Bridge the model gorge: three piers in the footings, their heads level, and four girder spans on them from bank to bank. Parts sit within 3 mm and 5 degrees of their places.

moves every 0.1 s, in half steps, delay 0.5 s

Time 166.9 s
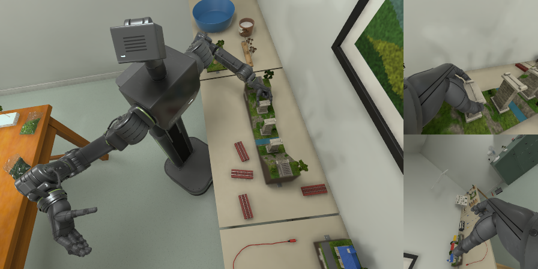C564 R417628243599510487485522404080t513490603i518589604m503590605r489590602l476588586e351681305 L564739407508571431401500488036t513494605i512428606m506462553r492465547l482465543e479693480

Lm500500505
L502490504502502500500m500500505r500501505l501502503
L500474512506508498500m500500505l501501503
L499452522512516498500m500501504r500500504e515442530
L495430530518524497500r500500502e515422536
L492422512522530495500l500500501e517434527
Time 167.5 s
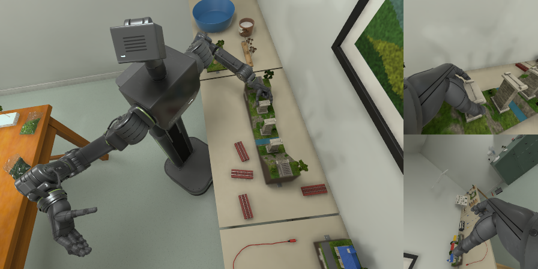C564 R417628243599510487485522404080t513490603i518589604m503590605r489590602l476588586e351681305 L564739407508572431401500488046t513500605i512422606m506462554r492466549l482466545e479693480

L485428478524534493500m500500501r500500501l500500501e522466513
L482450445526536493500l500500501e534510495
L481474421526538491500e547540482
L481496411526538491500e565542476
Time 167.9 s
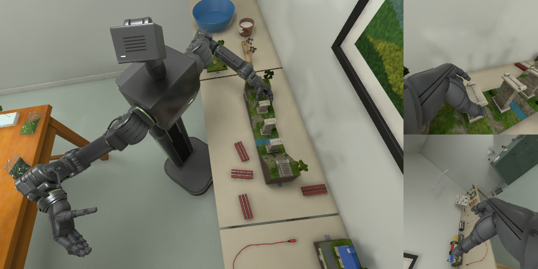C564 R417628243599510487485522404080t513490603i518589604m503590605r489590602l476588586e351681305 L563735409506574433400501492047t513502605i512421606m506463561r492467554l482467548e480689482

L483508407526538489500
L483512409526536489500
L483516413526536487500
L479518415526536485500
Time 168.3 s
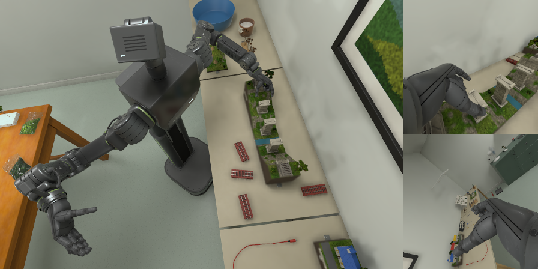C564 R417628243599510487485522404080t513490603i518589604m503590605r489590602l476588586e351681305 L561725409498581441400504508047t513502605i512421605m506463562r492467555l482467549e483682485

L479518417525536483500
L477520419525536483500
L477520421525536481500
L477522423523534481500
